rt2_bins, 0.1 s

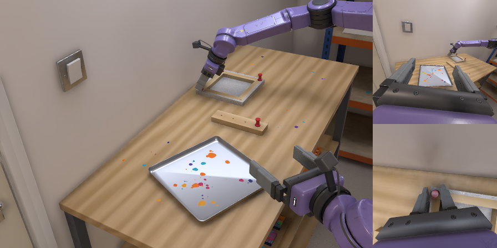R 723 -376 40, 47 -4 -88, -8 -100 1, 30. L 459 380 300, 60 -80 -7, -80 -60 -5, 94. Base. Camera 504 1013 819, 17 -81 -56, -98 -17 -5

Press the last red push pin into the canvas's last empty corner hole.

0 127 129 140 128 128 129 175 128 128 128 128 128 128 0 128 128 128
